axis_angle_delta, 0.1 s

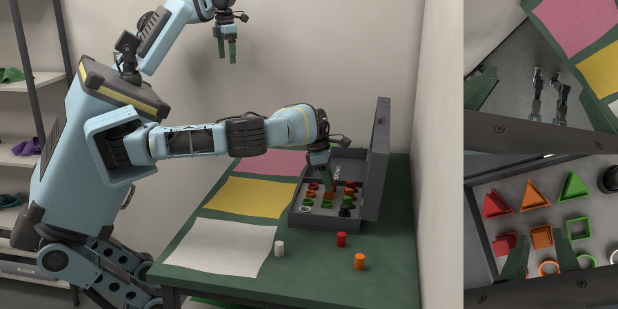R 647 -333 75, 22 -15 -96, -60 -80 -1, 32. L 518 193 392, 0 0 -100, 0 -100 0, 110. Base. Camera -47 -1478 718, 30 88 -37, 94 -34 -5

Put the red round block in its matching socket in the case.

right position: -0.2 -0.4 2.5; rotation: 0.23 0.21 -0.95 0.1
left position: 0.0 0.0 0.0; rotation: 0.84 -0.50 0.22 0.1
